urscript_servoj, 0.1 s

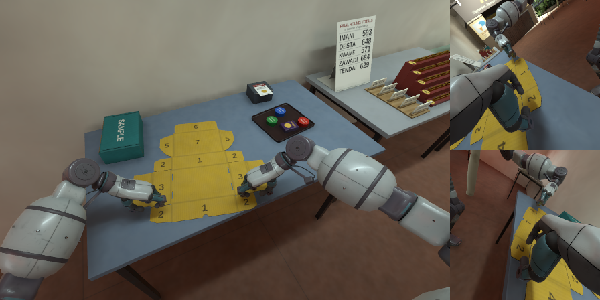R joints 35 49 -41 99 92 -65 -66, 540 -196 36, 0 13 -99, 1 99 13, 21, tips 24 29 133, 25 87 135, 9 54 93. L joints 25 32 -17 98 77 -85 -69, 550 182 42, 0 -14 -99, 2 99 -14, 21, tips 24 -29 133, 25 -87 135, 9 -54 93. Torso joints 549. Base. Head -10 47. Camera 133 -14 748, 67 -12 -73, -17 -98 0
servoj([0.6039, 0.8525, -0.7114, 1.7326, 1.5972, -1.1323, -1.1578]) # right
rq_move(209) # right
set_thumb([0.024, 0.029, 0.133]) # right
set_index([0.025, 0.087, 0.135]) # right
set_middle([0.009, 0.054, 0.093]) # right
servoj([0.4395, 0.5564, -0.3049, 1.7156, 1.3446, -1.4797, -1.2069]) # left
rq_move(210) # left
set_thumb([0.024, -0.029, 0.133]) # left
set_index([0.025, -0.087, 0.135]) # left
set_middle([0.009, -0.054, 0.093]) # left
set_torso([0.549])
set_base([0.000, 0.000, 0.0000])
set_head([-0.1753, 0.8208])

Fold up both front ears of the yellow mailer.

servoj([0.5970, 0.8419, -0.7153, 1.7120, 1.5933, -1.1256, -1.1769]) # right
rq_move(210) # right
set_thumb([0.024, 0.029, 0.134]) # right
set_index([0.024, 0.087, 0.135]) # right
servoj([0.4348, 0.5511, -0.3103, 1.6954, 1.3392, -1.4677, -1.2271]) # left
rq_move(209) # left
set_index([0.025, -0.088, 0.135]) # left
set_middle([0.009, -0.054, 0.092]) # left
set_base([0.000, 0.000, 0.0001])
